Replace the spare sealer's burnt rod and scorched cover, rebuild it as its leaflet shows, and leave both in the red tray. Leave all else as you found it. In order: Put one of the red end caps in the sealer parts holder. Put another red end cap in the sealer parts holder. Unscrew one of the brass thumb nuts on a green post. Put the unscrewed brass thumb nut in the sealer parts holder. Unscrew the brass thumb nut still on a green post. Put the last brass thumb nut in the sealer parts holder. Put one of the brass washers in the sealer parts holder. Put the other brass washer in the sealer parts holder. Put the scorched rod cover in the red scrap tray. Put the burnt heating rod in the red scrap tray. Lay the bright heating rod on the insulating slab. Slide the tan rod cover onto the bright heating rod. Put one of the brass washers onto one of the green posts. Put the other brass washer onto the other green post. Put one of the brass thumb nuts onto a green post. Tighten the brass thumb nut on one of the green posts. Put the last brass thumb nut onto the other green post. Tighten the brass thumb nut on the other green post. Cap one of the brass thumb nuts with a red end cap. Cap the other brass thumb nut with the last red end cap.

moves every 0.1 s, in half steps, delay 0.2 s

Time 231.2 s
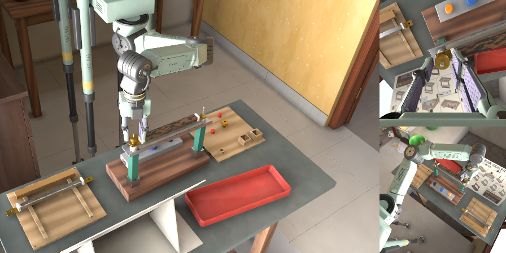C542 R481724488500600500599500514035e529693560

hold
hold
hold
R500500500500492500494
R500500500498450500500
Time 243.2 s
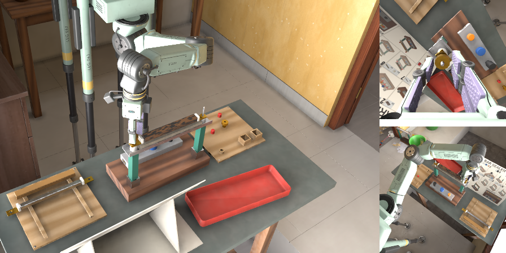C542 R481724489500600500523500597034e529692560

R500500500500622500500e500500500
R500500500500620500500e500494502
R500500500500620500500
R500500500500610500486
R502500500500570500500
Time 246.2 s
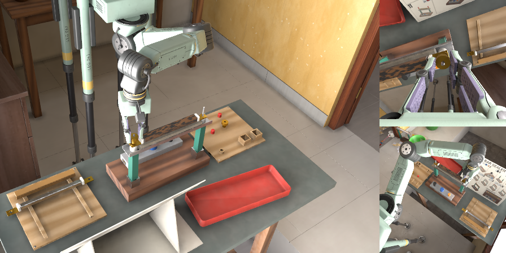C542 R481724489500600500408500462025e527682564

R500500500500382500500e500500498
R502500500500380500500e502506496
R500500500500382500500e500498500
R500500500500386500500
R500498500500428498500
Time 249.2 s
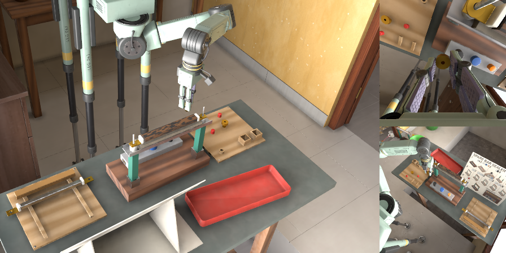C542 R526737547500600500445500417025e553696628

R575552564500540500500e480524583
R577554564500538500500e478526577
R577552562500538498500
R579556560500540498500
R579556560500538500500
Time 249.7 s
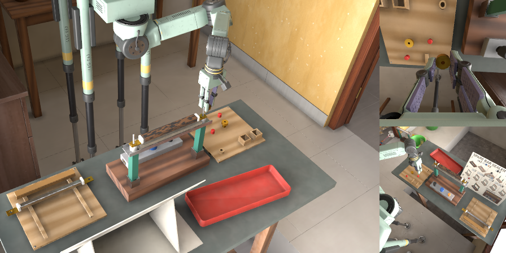C542 R546751564499600500419499441025e549702652

R577556560502538500500
R577556558502538498500
R573558556500538498500
R571560556500538498500
R560554547500532498500
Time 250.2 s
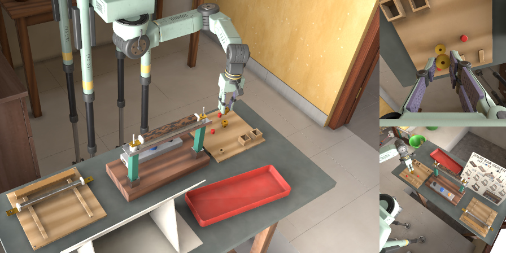C542 R567766580500600500404500473025e545716665

R544548534500526498500
R525538517500516498500
R508528504
R500520500
R500514500
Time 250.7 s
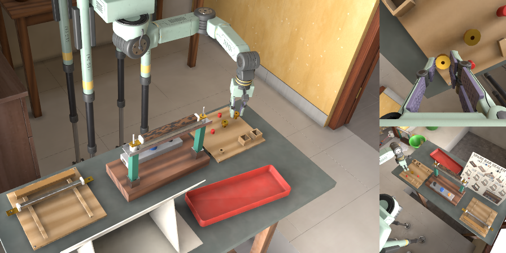C542 R578779589500600500400500495025e541724671

hold
hold
R500502500500500502511
hold
R500500498
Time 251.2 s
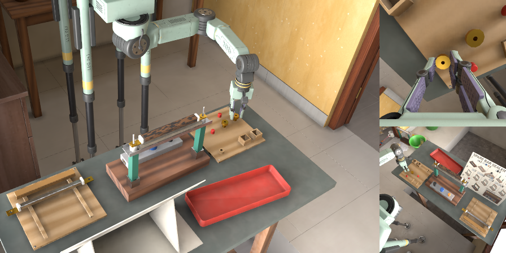C542 R578781589500600500400500495026e541725671

hold
R500498500
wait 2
R500486500
R498472498500502500495
R489454483500510498500
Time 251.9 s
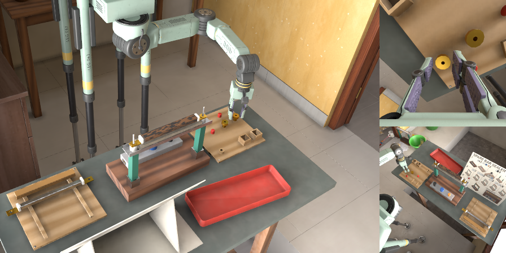C542 R578781589500600500400500495037e541725671

R478440467500518500500
R471430448500526500500
R465428438500530500500
R461426432500532500500e523434449
R463426434500530500500e519430447
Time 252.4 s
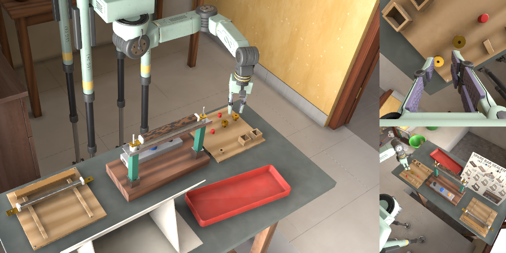C542 R574769583500600500400500507032e544719667

R465424432500530500500
R467424432500530502500
R467426434500530502500e507432442
R465426434500532502500e503430438
R465426434500532500500e505450436
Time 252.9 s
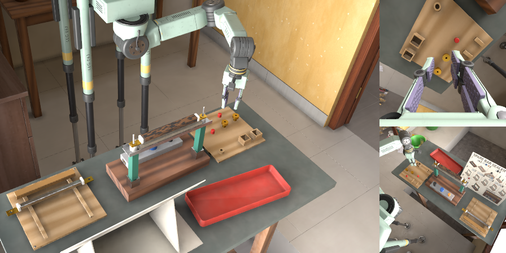C542 R565749565500600500406500535032e549704652

R465426432500530500500e508464428
R463430434500530500500e504464430
R457428432498530500500
R451436431498530500500
R447444433500530500500
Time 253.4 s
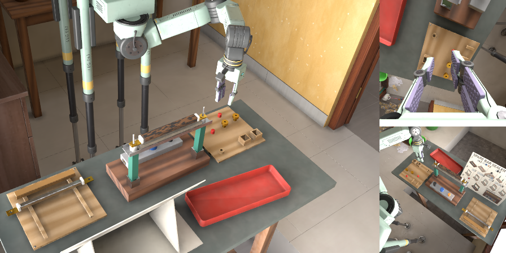C542 R555729547500600501420500560032e550690635

R443458437500528500500
R445476443500524500500
R458496460500520500500
R473510475500514500500
R487512489
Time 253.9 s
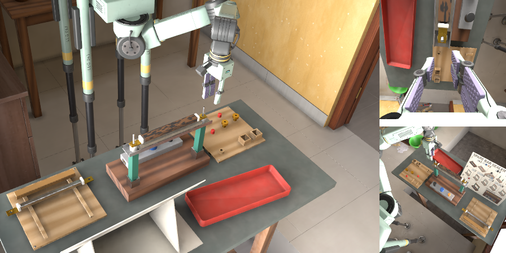C542 R541716531500600500438500579032e549683616

hold
R500500500
hold
R500504500
R500522500
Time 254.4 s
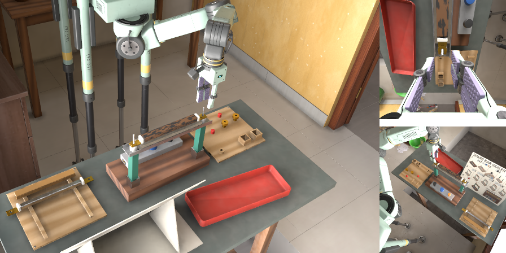C542 R537717527500600500443500582032e549684612

R500542500
R500554500
R500552500
R500538500
R500524500
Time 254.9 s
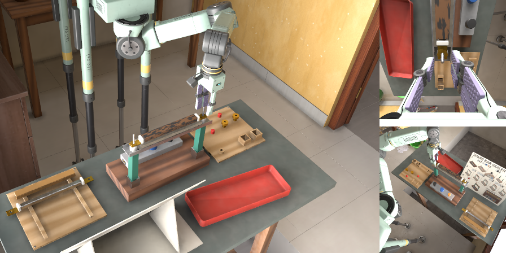C542 R537725527500600501443500582032e550687613

hold
R500502500
R500500500500500500485
hold
hold
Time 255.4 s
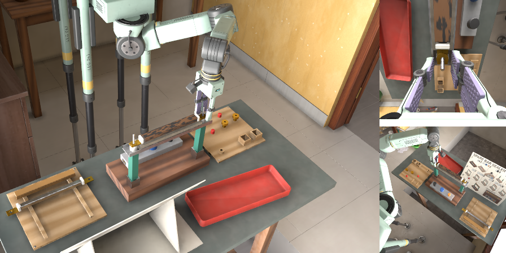C542 R537731527500600500443500582031e552690614

hold
hold
hold
hold
hold
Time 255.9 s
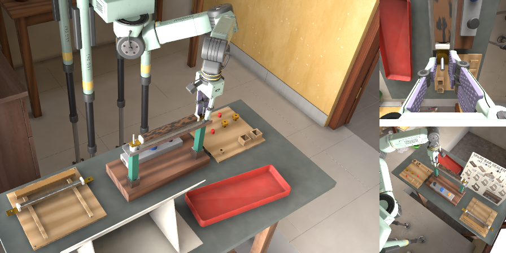C542 R537731527500600501443500582021e552690614

R500484500
R500468500
R500460500
R500458500
R500456500
R500458504500498500500
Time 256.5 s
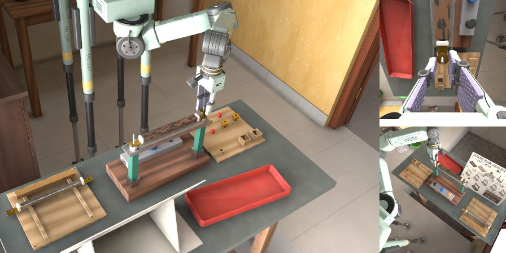C542 R537724527500600500443500582021e551687613

R505468518500488500500
R510482539500476500500
R513510567500460500500
R512538585500448500500
R506562584500444500500
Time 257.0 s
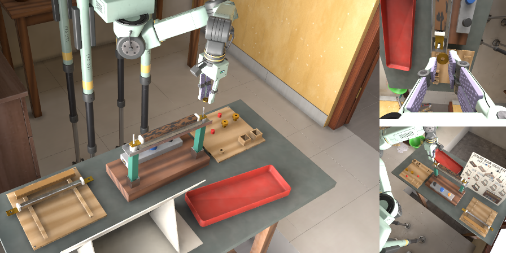C542 R539716533500600500433500575021e549683616

R500576578500442502500
R495586568500442502500
R493592564500442502500
R491596558502442500500e499544562
R487598555500442500500e497548556
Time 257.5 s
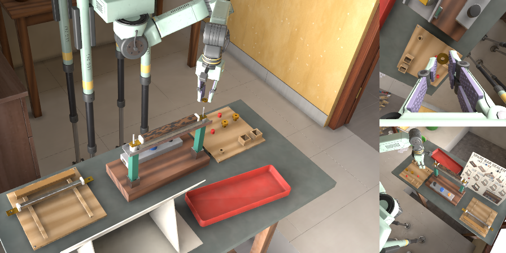C542 R539735553500600500405500531021e547686641

R488598549500442500500e491536552
R488598549500440500500
R490600550500440500500
R492598548500444500500
R492594544500446500500
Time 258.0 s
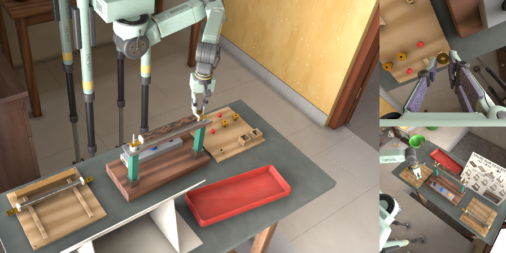C542 R536761567500600500403500478021e545696656

R494582536500452500500
R499556520500472500500
R500536508
R500520500
R500514498
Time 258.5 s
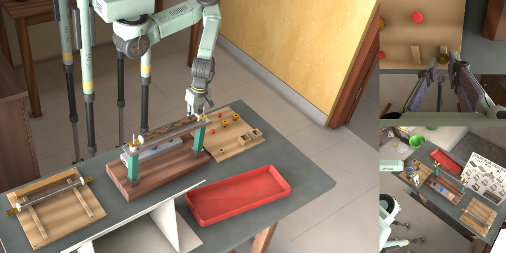C542 R535782576500600500418500443021e543702664

hold
hold
hold
R500500502500500500510
R500500502500500500509
R500500500
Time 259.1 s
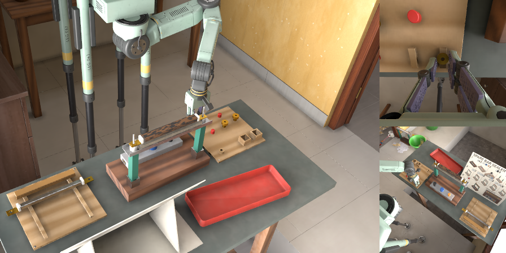C542 R535784576500600500418500443021e543703663

hold
hold
hold
R500490500
R498478498500502500500
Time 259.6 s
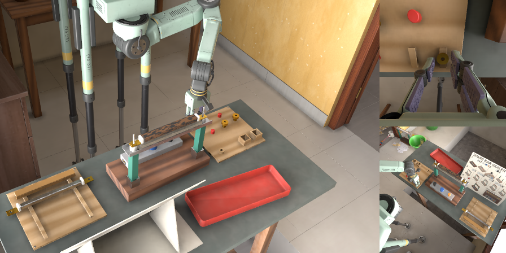C542 R535784576500600500418500443030e543703664

R485458485500512500500
R470440468500524500500
R456430454500532500500
R449426443500538500500
R445426437500540500500
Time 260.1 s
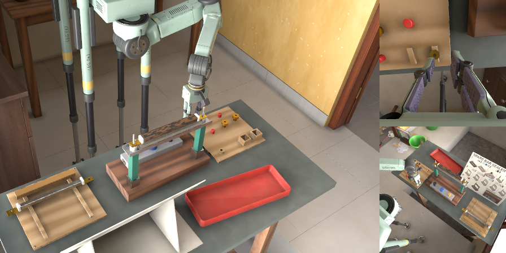C542 R531774572500600500412500453030e544699661

R445426435500540502500
R447428433500538502500e528498411
R449426431500538502500e531512401
R449428431500538502500e521500399
R449430429500540500500
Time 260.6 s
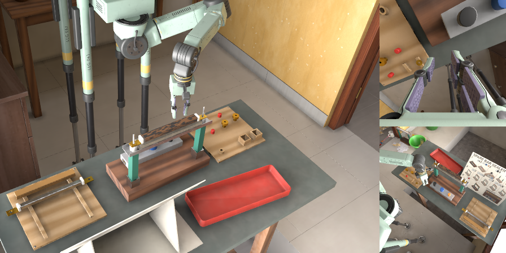C542 R516755555500600500401500487030e549692642

R452432427500540500500
R452430425500540500500
R454432424500538500500
R456436422500538500500
R456440420500538502500
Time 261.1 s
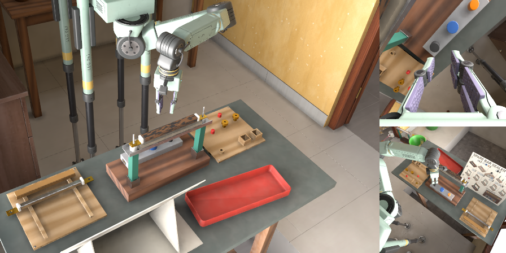C542 R504736537500600500403500523030e551688615

R456444418500538502500
R456446414498538500500
R456450410498538500500
R457458406498540500500
R459470404498538500500
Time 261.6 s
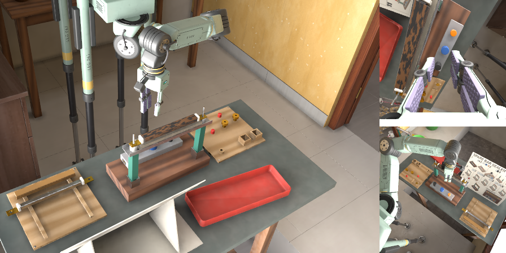C542 R492720515500600501416499555030e543682589

R461484406498536498500
R466498412498532498500
R475512435498526500500
R486520459498518500500
R497516482
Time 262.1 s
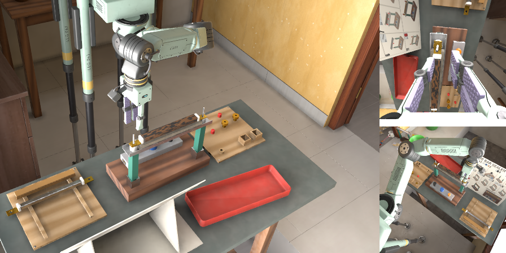C542 R481715491500600501439499579030e528682565

hold
R502502500498500500500
hold
R500504500
R500522500
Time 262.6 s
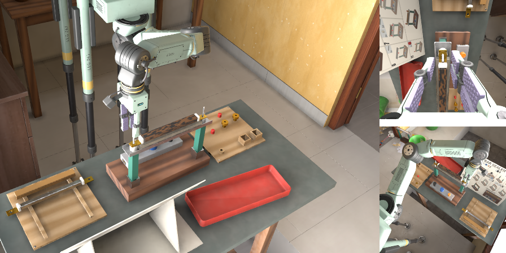C542 R480717487500600500443500582030e525684561

R500542500
R500552500
R500550500
R500540500
R500524500
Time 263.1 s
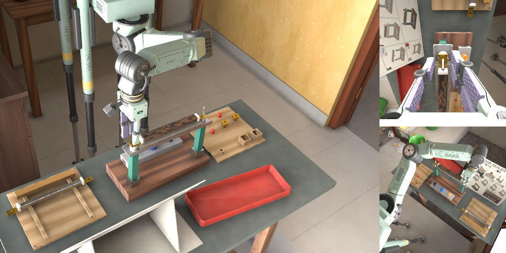C542 R480726488500600500443500582030e527687561

hold
R500502500
hold
R500500500500500500486
hold
hold
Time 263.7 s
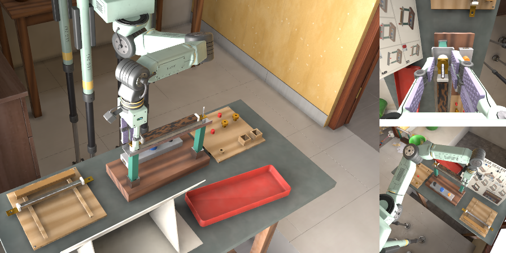C542 R480731488500600500443500582030e529689561

hold
hold
hold
hold
hold
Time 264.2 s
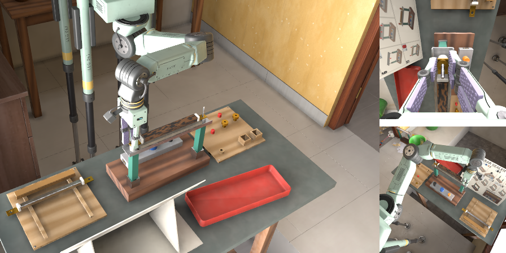C542 R480731488500600500443500582021e529689561

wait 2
R500484500
R500468500
R500458500
R500460500
R500458500
R502460504500498500500
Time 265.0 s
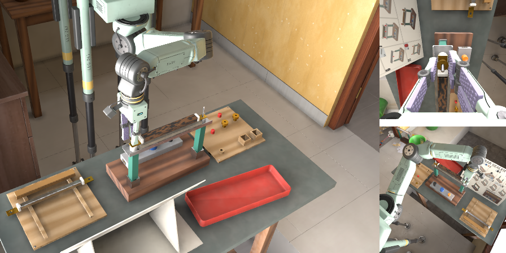C542 R480725488500600500443500582021e528687561

R509466522500492500500
R520478545500482500500
R534498574500472500500
R543514592502466500500
R549526601502462500500
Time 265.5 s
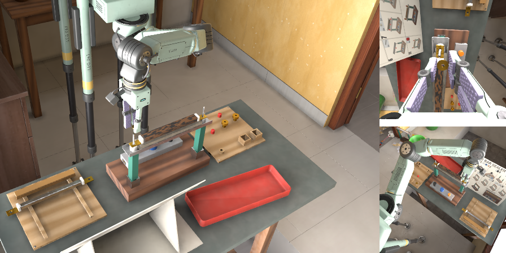C542 R481716491500600500440500580021e528682565

R551534599502462500500
R551540599502462502500
R551546599502460502500
R551548593502460500500
R552550589502462500500
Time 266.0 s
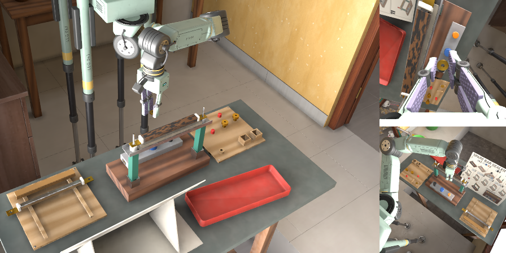C542 R495723517500600499416501554021e544683591

R556554589502462500500
R556556585502462502500
R556558583502462500500
R558562581502462500500
R558562577500464500500
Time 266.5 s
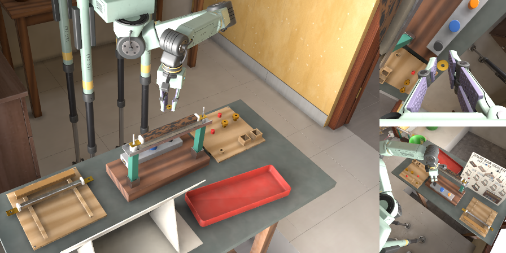C542 R509736541500600500402500522021e551689619

R560562573500462500500
R563564571502462500500e485544597
R563568569502462500500
R563570565500462498500
R565570563500462498500
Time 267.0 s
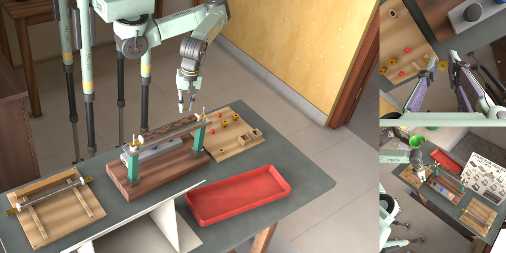C542 R525753561500600500401500487021e550699648

R567570559500464498500
R565572553500464498500
R556570543500466498500
R543562530500474500500
R525544515500484500500
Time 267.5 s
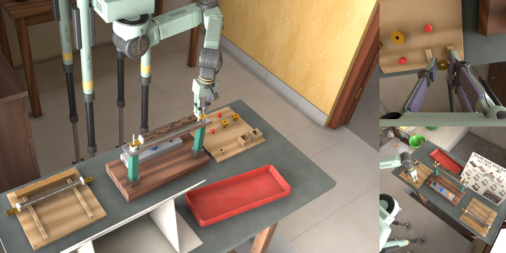C542 R540770576500600500410500457021e542710668

R510530506
R502520500
R498514500
R500508498
R500502500
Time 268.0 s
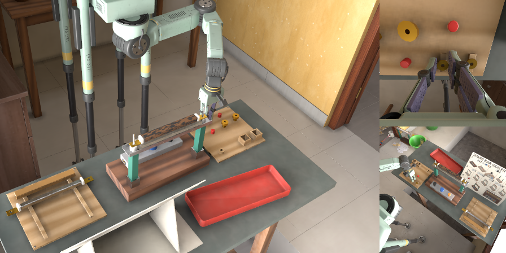C542 R548784581500600500418500443021e541715671

hold
hold
R500502500500500500510
R500502500500500500509
hold
hold
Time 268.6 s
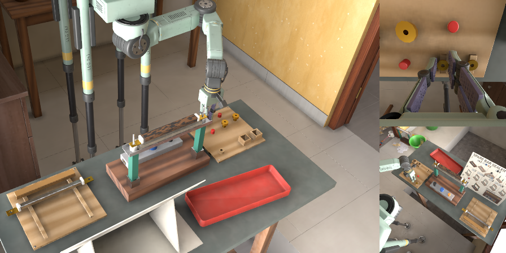C542 R548784581500600500418500443022e541715671

hold
hold
R500490500
R498476498500502500509
R489456485500514500500
R478438469500528500500
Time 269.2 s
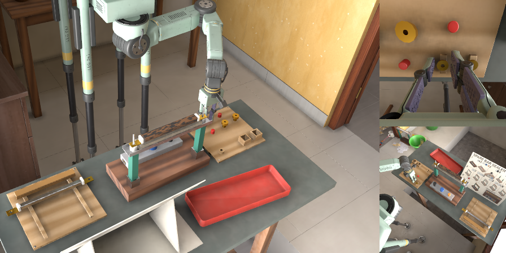C542 R548784581500600500418500443030e541715671

R466424456502538500500
R459420448502542500500
R455420446500544500500
R453420444500544500500e527472437
R455422446500542502500e523470435
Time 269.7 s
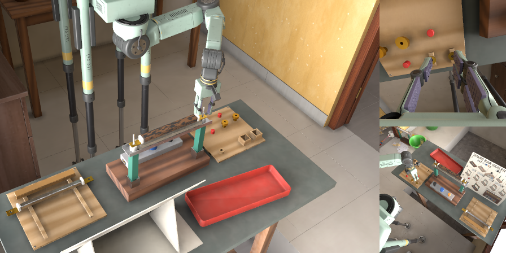C542 R542768573500600500407500464039e544707663

R453422446500544502500e521470431
R453422444500544500500
R453424442500544500500
R455426440500542502500
R457428438500542502500
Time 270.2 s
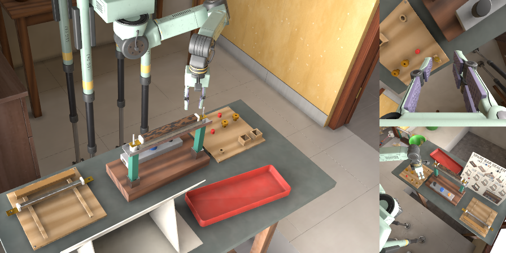C542 R529746559501600500400501504039e550698646

R459434432500542500500
R460436426500542500500
R462444420500542500500
R466452414500542500500
R471462406500542500500
